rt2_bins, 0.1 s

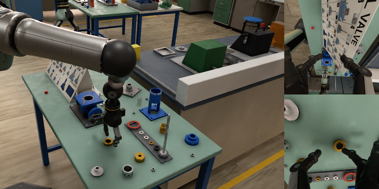R 415 -274 52, -1 2 -100, 1 100 2, 55, tips 0 -37 145, 23 103 129, 0 35 146, -23 103 129. L 463 301 301, 0 -26 -97, 100 0 0, 47, tips 0 33 145, 23 -103 129, 0 -32 147, -23 -103 129. Base. Camera -8 -1040 778, 51 70 -50, 83 -56 7

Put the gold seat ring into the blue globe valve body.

0 129 134 127 129 127 128 141 128 128 128 128 128 128 128 128 128 128 128 128 128 128 128 128 128 128 158 128 128 128 128 128 128 128 128 128 128 128 128 128 128 128
